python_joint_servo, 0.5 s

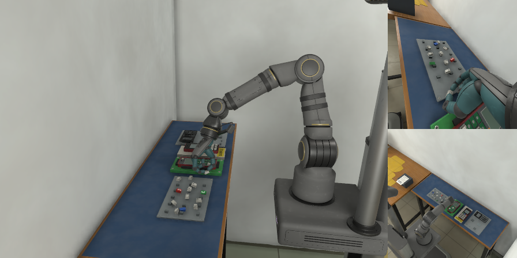R joints 81 19 83 120 14 43 -39, 411 67 26, -29 15 -95, 80 57 -15, 4, tips 14 26 90, 15 49 91, 5 36 58. Torso joints 400. Base. Camera 277 1026 538, 17 -92 -35, -98 -18 0
arm.servo_j([1.414, 0.328, 1.442, 2.093, 0.243, 0.747, -0.685])
arm.gripper.move(0.004)
arm.move_thumb(0.014, 0.026, 0.090)
arm.move_index(0.015, 0.049, 0.091)
arm.move_middle(0.005, 0.036, 0.058)
torso.move(0.400)
base.move(0.000, 0.000, 0.000)

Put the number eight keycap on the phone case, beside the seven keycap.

arm.servo_j([1.162, 0.016, 1.106, 2.057, 0.167, 0.755, 0.365])
arm.gripper.move(0.001)
arm.move_thumb(0.014, 0.028, 0.090)
arm.move_index(0.015, 0.046, 0.090)
